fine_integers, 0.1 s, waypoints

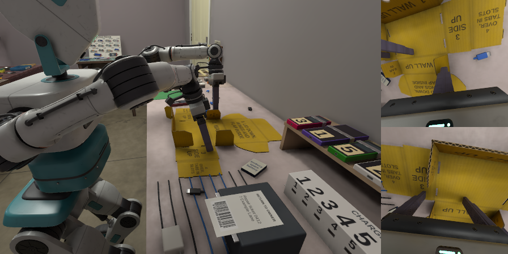R 527 7 18, 28 0 -96, 2 100 0, 120. L 604 206 54, 0 -24 -97, 2 97 -24, 0. Camera 405 -637 405, 8 89 -46, 100 -10 -1
52684,706,1776,227,28604,-20,12008,60391,20596,5406,-272,-31178,3811,0

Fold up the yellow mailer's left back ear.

52703,707,-518,197,28818,-70,12035,60650,18492,2938,-260,-31055,4665,38
